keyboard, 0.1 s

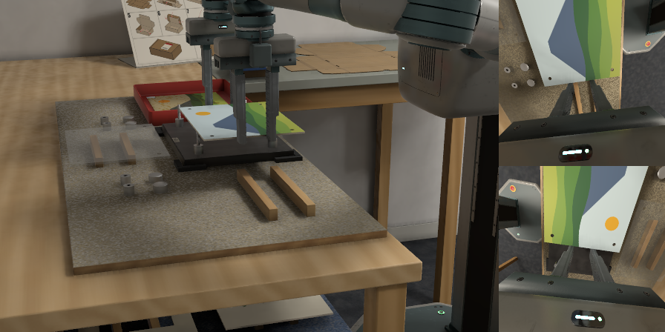R -60 354 1509, 0 100 1, -97 0 -26, 40. L 8 354 1254, 1 100 -2, 96 0 26, 40. Base. Camera 452, 0 31 95, 100 1 0

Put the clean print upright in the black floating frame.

R> a6 f1 w23 L> a7 w22 x1
